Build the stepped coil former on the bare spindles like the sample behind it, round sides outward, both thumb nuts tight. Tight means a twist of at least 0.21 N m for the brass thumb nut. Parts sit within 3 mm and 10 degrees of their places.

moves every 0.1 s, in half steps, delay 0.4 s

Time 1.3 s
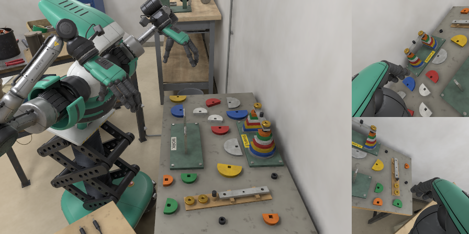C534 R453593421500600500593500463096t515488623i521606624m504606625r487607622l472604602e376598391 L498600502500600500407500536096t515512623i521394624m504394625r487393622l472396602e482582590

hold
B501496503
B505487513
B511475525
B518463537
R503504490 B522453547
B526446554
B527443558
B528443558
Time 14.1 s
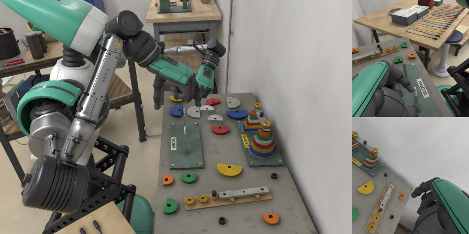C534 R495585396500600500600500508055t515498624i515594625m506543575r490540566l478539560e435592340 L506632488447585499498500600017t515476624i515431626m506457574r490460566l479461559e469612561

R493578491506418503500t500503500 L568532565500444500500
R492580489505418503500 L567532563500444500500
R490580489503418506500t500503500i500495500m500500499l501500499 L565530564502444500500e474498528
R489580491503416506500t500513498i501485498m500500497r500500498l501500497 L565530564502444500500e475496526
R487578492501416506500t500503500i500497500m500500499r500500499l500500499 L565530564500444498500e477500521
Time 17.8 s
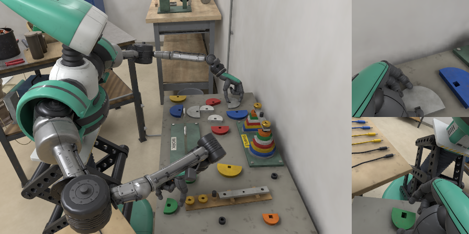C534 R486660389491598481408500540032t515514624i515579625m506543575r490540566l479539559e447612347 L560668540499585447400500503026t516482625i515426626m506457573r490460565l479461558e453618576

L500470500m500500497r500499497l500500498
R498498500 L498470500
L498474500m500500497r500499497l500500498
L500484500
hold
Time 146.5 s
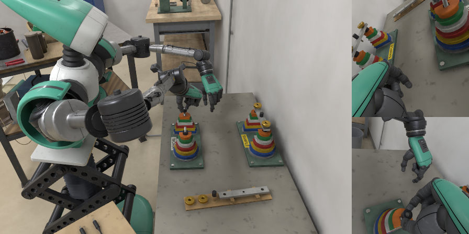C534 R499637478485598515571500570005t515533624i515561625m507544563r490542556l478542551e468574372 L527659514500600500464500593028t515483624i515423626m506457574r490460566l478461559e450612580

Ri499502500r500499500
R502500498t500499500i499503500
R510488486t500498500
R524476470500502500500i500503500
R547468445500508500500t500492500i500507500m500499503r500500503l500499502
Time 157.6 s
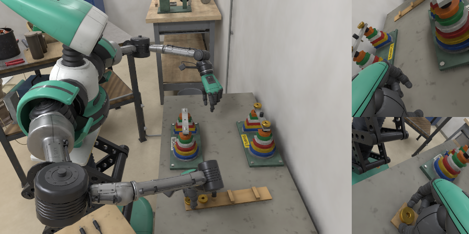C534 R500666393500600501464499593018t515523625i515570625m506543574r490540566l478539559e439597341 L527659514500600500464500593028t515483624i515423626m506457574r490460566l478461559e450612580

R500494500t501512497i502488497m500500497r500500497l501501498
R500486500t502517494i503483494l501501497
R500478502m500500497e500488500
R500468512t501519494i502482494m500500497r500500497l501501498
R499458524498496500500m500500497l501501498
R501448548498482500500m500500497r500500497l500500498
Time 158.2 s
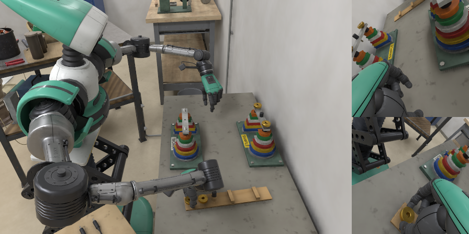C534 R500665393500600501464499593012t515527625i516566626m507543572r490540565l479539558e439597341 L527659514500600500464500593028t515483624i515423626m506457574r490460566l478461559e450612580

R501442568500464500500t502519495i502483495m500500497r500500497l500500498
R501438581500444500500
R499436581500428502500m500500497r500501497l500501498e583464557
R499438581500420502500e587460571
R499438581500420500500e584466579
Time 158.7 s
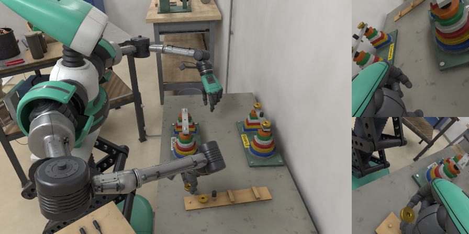C534 R500655400500600500456500590012t515527624i515566625m507543568r490540561l479540555e441594342 L527659514500600500464500593028t515483624i515423626m506457574r490460566l478461559e450612580

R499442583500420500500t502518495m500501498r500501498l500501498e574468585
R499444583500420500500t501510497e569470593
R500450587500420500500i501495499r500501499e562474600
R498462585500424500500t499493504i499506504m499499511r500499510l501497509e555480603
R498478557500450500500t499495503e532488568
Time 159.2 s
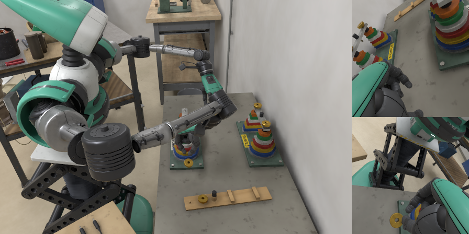C534 R500639421500600500410500544000t516541621i517553622m507543564r490541557l478541552e461585358 L527659514500600500464500593028t515483624i515423626m506457574r490460566l478461559e450612580

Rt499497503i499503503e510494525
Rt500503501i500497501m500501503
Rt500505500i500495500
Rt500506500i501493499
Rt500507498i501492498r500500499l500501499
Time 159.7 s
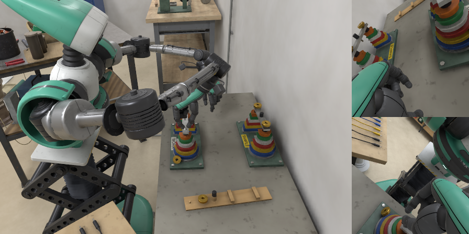C534 R500629439500600500401500486000t515537624i516558625m506543573r490540565l479539559e475579381 L527659515500600500464500593028t515483624i515423626m506457574r490460566l478461559e450612580

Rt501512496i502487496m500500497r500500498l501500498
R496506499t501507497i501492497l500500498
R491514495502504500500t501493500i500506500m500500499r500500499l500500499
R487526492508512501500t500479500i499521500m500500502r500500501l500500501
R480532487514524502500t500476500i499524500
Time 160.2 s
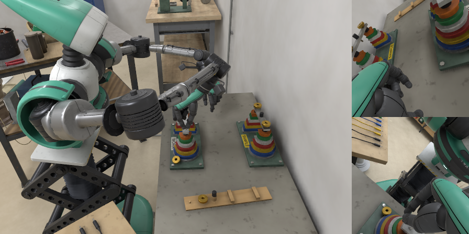C534 R500629439500600500401500487000t515542625i516553626m506544574r490540566l479539559e475579381 L527659515500600500464500593028t515483624i515423626m506457574r490460566l478461559e450612580

R471536482522534501500i499519500m500500502
R462536477526542498500r500500501e445528407
R462538477530548496500t500497500e430528403
R467544480529550494500e420534406
R473550483529550492500e418538418
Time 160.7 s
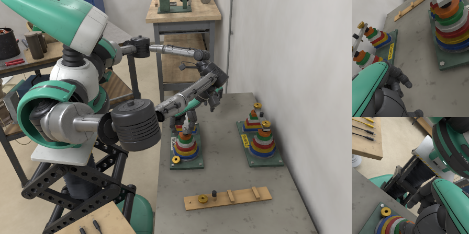C534 R497634438500600505400500495015t515526625i516568626m506544574r490540565l479539559e473582375 L527659515500600500464500593028t515483624i515423626m506457574r490460566l478461559e450612580

R480554489529548490500
R487550492525542489500
R489544493521536489500
R492534497515528490500
R494524499511520492500
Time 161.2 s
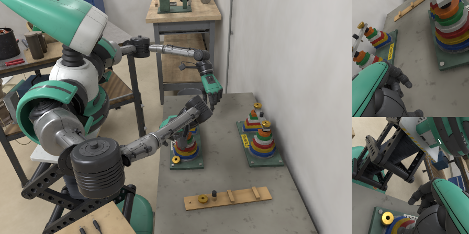C534 R489647433513595529409500541028t515517624i515577626m506544574r490540566l479539559e456591352 L527659514500600500464500593028t515483624i515423626m506457574r490460566l478461559e450612580

R498514498505512495500
hold
R500500500
hold
hold
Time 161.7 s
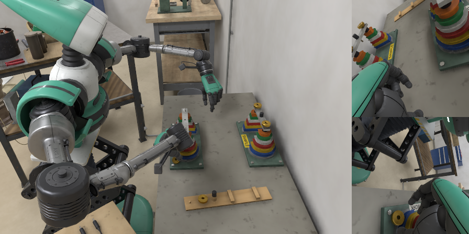C534 R487656433530588537423499564028t515517624i515577626m506544574r490540566l479539559e440598342 L527659514500600500464500593028t515483624i515423626m506457574r490460566l478461559e450612580

R501506504502500500500
R504520512
R508528515502500500500
R510530515t500502500i500499500
R508524511t500506500i500494500
R505518507
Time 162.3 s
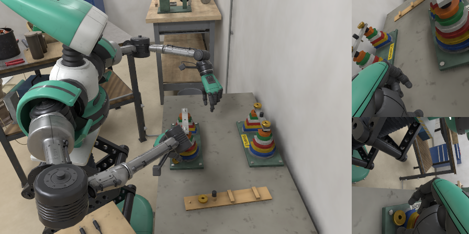C534 R487657433531587538424499565028t515517624i515577626m506544574r490540566l479539559e439598341 L527659514500600500464500593028t515483624i515423626m506457574r490460566l478461559e450612580

R503510504t500505500i500494500
R500504502t500504500i500494500
Rt500504500i500494500
Rt500504500i500494500
Rt500505500i500494500
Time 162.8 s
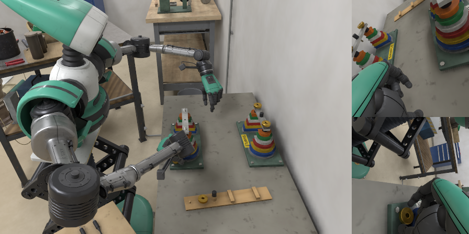C534 R489664436531587538424498564020t515522624i516572626m506543574r490540566l479539559e443600343 L527659514500600500464500593028t515483624i515423626m506457574r490460566l478461559e450612580

Rt500504499i500495499
R500498500t501510497i501489496m500500497r500500498l500501498
R498496498t501516495i502483494r500500497l501500497
R495492495t501518495m500500497
R493486493i502484495m500500497r500500497l501500497
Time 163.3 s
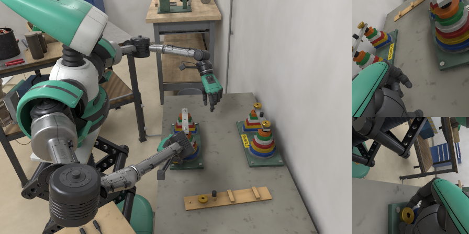C534 R489664436531587538424499565014t515525625i515566626m506544574r490540566l479539559e444601344 L527659514500600500464500593028t515483624i515423626m506457574r490460566l478461559e450612580

R493480493i503484495m500500497r500500497
R495478495m500500497l500500498e491488495
R497484496m500500497r500500497l500500498
hold
Rm500500497r500501497l500501498
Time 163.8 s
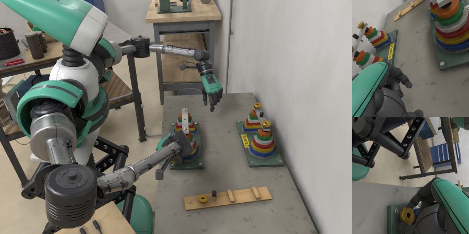C534 R488662435531587538424499565013t515526624i515564625m506544570r490540562l479539556e442600343 L527659514500600500464500593028t515483624i515423626m506457574r490460566l478461559e450612580

R500498500
Rt502518495m500500497r500501498
R500488500l500501499
R500474500
R500458502500494500500m500501498r499501499l500501499
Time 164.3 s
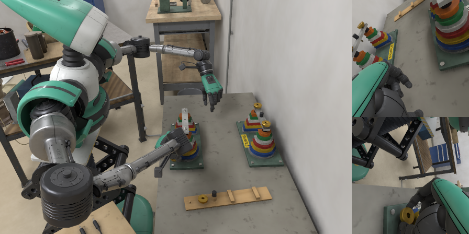C534 R488660435531587538424499565013t515526624i516564625m506544566r490541558l479540553e441599342 L527659514500600500464500593028t515483624i515423626m506457574r490460566l478461559e450612580

R502446502496484503500
R506440503491470505500
R509436507487456508500r500501499e564468538
R510436511483448508500e578460554
R512436512481444507500e577460560
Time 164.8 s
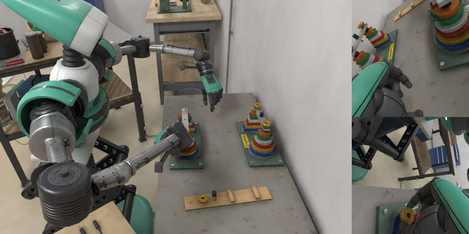C534 R488653435529587539422499562013t515526624i516564625m506544563r490542557l478541551e441598342 L527659514500600500464500593028t515483624i515423626m506457574r490460566l478461559e450612580

R515440518480444505500e579460574
R519442524480442503500
R524448531480442501500
R530460540480444499500
R532480544481448497500e557474605
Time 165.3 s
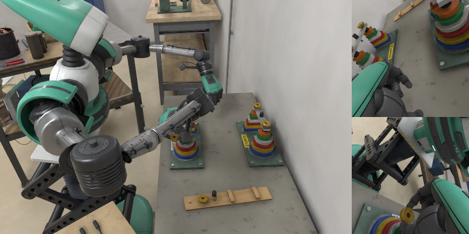C534 R490637436508593535403500525013t515526624i516564625m506545562r490543556l478541551e456590353 L527659514500600500464500593028t515483624i515423626m506457574r490460566l478461559e450612580

R530498540483452494500e544480597
R522512529485462494500
R515516518489472495500
R507514509495484497500
hold
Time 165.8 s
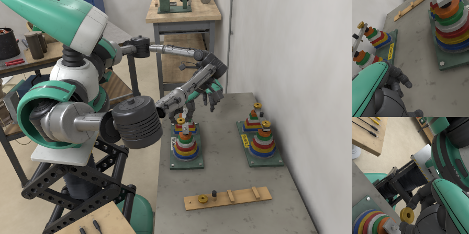C534 R496628445495598519403500475013t515526624i516564625m506545562r490543556l478541551e474581377 L527659514500600500464500593028t515483624i515423626m506457574r490460566l478461559e450612580

Rt503518495
hold
hold
R500502498
R499506496502500502500
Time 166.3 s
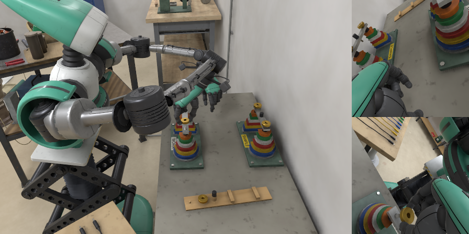C534 R499631448495599512409501458013t515526624i516564625m506545562r490543556l478541551e478581389 L527659514500600500464500593028t515483624i515423626m506457574r490460566l478461559e450612580

R499510494505500503500
R499510494506500503500
R499510496
R500512498
R500512500
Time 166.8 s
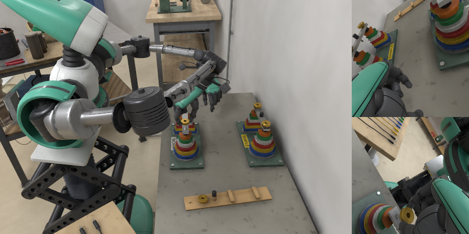C534 R499632448494599513409500459013t516526624i516564625m506545562r490543556l478541551e478582388 L527659514500600500464500593028t515483624i515423626m506457574r490460566l478461559e450612580

R500512500
R500508500
R500506500
R500502498500514500500e497498492
R498502498500536500500
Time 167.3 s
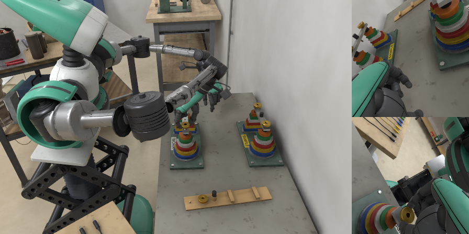C534 R499635447493599516409500459013t516526624i516565625m506545562r490543556l478541551e478584386 L527659514500600500464500593028t515483624i515423626m506457574r490460566l478461559e450612580

R498502498502566500500e482498454
R496502499502594500500
R496500499500610500500e458498419
R496500501500614500500
R496500503502614500500e440494415
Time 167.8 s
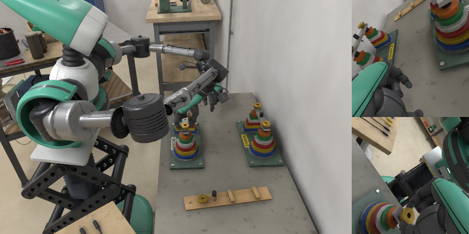C534 R499636448495599516405500469013t515526624i516564625m506545562r490543556l478541551e477584384 L527659515500600500464500593028t515483624i515423626m506457574r490460566l478461559e450612580

R498500502502616500500e432486421
R498500500502616500500
R500500502502616498500e432472445
R500500502502608500500
R500500502502596500500t504516496e455456482
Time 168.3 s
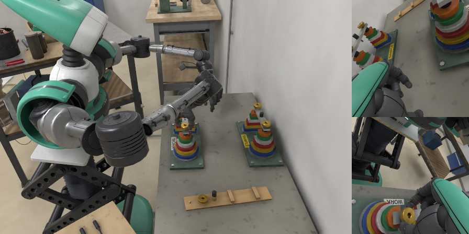C534 R498636448512599512424501565013t514526624i516565625m506545562r490543556l478541551e467583365 L527659514500600500464500593028t515483624i515423626m506457574r490460566l478461559e450612580

R500500502502588500500
R500500502502582498500
R500500502500578498500e490452517
R498502502500576500500e511482519
R500502502500586500500e530498524
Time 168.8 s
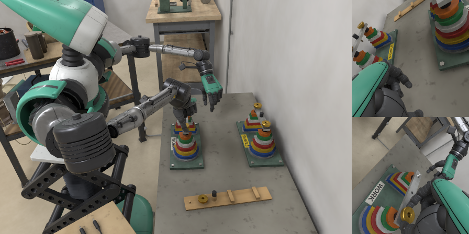C534 R499636449516599497508501600013t516527624i516566625m506545562r490543556l478541551e452576354 L527659514500600500464500593028t515483624i515423626m506457574r490460566l478461559e450612580

R502502502500598500500
R502502502500606500500
R502502502498610500500
R504502499498614500500e552458610
R504502499498616498500
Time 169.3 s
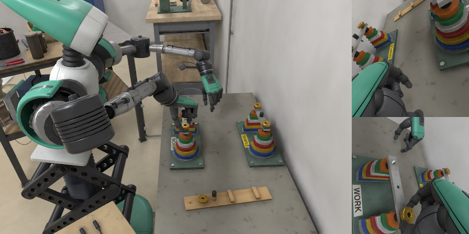C534 R499636449511599487574501568013t516527624i516566625m506545562r490543556l478541551e452568358 L527659514500600500464500593028t515483624i515423626m506457574r490460566l478461559e450612580

R502502498498616498500e539478608
R502502498498614500500e528484601
R502502498498598502500t501517495
R500500498498576500500e516502554
R500500498498546500500
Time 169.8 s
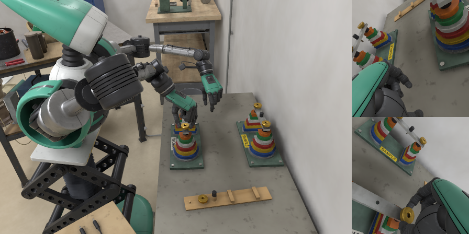C534 R500636449495599485597501475013t516527624i516565625m506545562r490543556l478541551e464558380 L527659514500600500464500593028t515483624i515423626m506457574r490460566l478461559e450612580

hold
R498502498500504502500
hold
Rt502515496i501485495
R498498498507504489500t501507498i501493498
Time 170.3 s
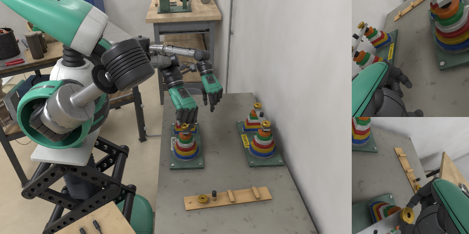C534 R500636448487599490561500421013t515527624i516565625m506545562r490543556l478541551e469557397 L527659514500600500464500593028t515483624i515423626m506457574r490460566l478461559e450612580

R495494495517506473500t499500500i501500500
R493494495517490475500t500499500i501501500
R495496497511466488500t500499500i500502500
R500500500504438497500t500499500i500502500e479496450
R502500500500414500500t500497500i500504500
